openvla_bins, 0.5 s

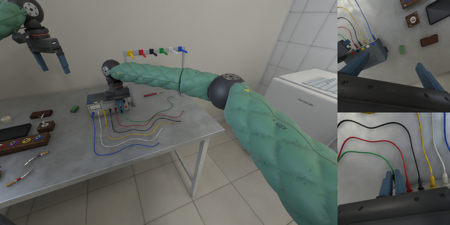R -247 -9 725, 5 90 44, -93 21 -31, 7. L -491 -187 602, -1 81 59, -97 -16 21, 110. Camera 465, 0 -81 -59

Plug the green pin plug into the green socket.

124 123 135 128 128 128 0 129 128 127 128 128 128 255
